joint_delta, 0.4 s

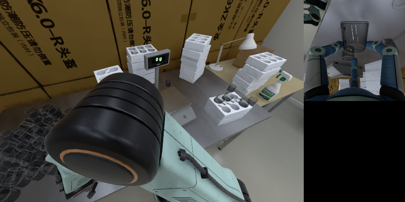R joints -59 30 120 -48 42 85, 258 299 861, 28 -27 -92, 94 28 20, 57, tips 0 -39 147, 34 21 147, -27 15 145. Torso joints 257. Base. Head -22 47. Camera 48 180 1505, 63 -26 -73, -38 -93 0

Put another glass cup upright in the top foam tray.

R451542481383604574485t500506499i495492498m500500500 B500500500
